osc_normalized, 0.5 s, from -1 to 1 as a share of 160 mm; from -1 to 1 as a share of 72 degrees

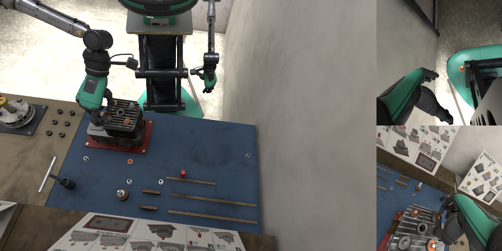R 493 -158 966, 2 4 -100, 91 -42 0, 6, tips 17 32 107, 18 61 108, 7 44 65, -10 42 58, -22 41 53. L 73 212 636, -60 -27 -76, -63 -43 65, 96, tips 15 12 123, 21 -106 124, 4 -106 125, -13 -107 122, -28 -104 102. Base. Camera 839 46 1522, -48 8 -87, 5 100 6

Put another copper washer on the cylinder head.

[0.008, -0.001, -0.024, 0.000, 0.000, 0.000, 0.95, 0.000, 0.000, 0.000, 0.000, 0.000, 0.000, 0.000, -0.001, 0.007, 0.000, 0.000, 0.000, 0.006, -0.001, 0.008, 0.000, 0.000, 0.000, 0.000, 0.000, 0.000, -1.00, 0.000, 0.000, 0.000, 0.000, 0.000, 0.000, 0.000, 0.000, 0.000, 0.000, 0.000, 0.000, 0.000, 0.000, 0.000, 0.000, 0.000, 0.000]
